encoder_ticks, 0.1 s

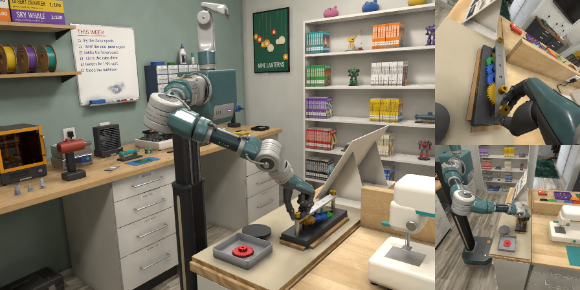R joints 79 61 -103 90 112 -37 -45, 544 -230 114, -1 -1 -100, 53 85 -1, 13, tips 14 32 123, 24 60 125, 6 59 125, -10 42 56, -22 42 51. Torso joints 837. Base. Camera 991 -1192 550, -60 78 -20, 80 60 -5
2949,2742,871,3068,3317,1621,1537,13,14,32,123,24,60,125,6,59,125,-10,42,56,-22,42,51,837,0,0,2048

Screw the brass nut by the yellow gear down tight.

2999,2760,793,3143,3113,1719,1872,0,17,50,117,22,52,122,5,51,121,-11,43,56,-21,42,51,837,0,0,2048
